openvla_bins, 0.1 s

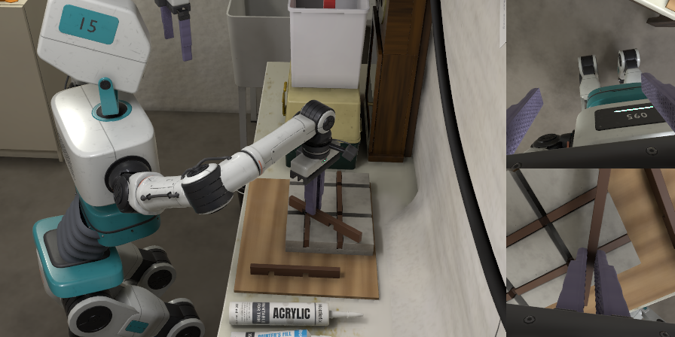R 145 92 1631, 2 79 62, -66 48 -59, 11. L -201 -330 1810, 2 78 62, 43 55 -71, 128. Base. Camera 2055, -2 -78 -62

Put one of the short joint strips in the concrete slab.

130 124 133 127 108 113 0 128 128 128 128 128 128 255 128 128 128
